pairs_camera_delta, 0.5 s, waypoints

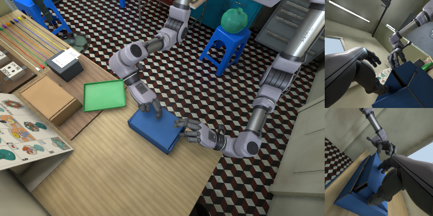R -55 11 665, 2 75 66, 79 39 -47, 86, tips 15 -5 124, 25 98 126, 5 94 126, -12 41 60, -27 39 54. L 68 82 608, -94 0 35, 29 58 76, 67, tips 14 -4 124, 24 -86 125, 5 -86 126, -11 -40 66, -27 -38 60. Base. Camera 1506, 6 -45 -89

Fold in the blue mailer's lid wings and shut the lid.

R: position x=-5 y=-5 z=+12 rotation rx=+2.0 ry=-6.9 rz=+2.3 grip=+10 thumb thumb_x=+0 thumb_y=-8 thumb_z=-1 index index_x=+1 index_y=+10 index_z=-3 middle middle_x=+0 middle_y=+12 middle_z=-1 ring ring_x=+0 ring_y=-1 ring_z=+6 little little_x=+0 little_y=-1 little_z=+5 | L: position x=+0 y=+23 z=-15 rotation rx=+3.2 ry=+13.4 rz=-0.3 grip=-23 thumb thumb_x=+1 thumb_y=-16 thumb_z=+0 index index_x=-1 index_y=+11 index_z=+0 middle middle_x=+0 middle_y=+11 middle_z=+0 ring ring_x=+0 ring_y=+0 ring_z=+0 little little_x=+0 little_y=+0 little_z=+0 | base forward=+0 left=+0 turn_left=+0.0
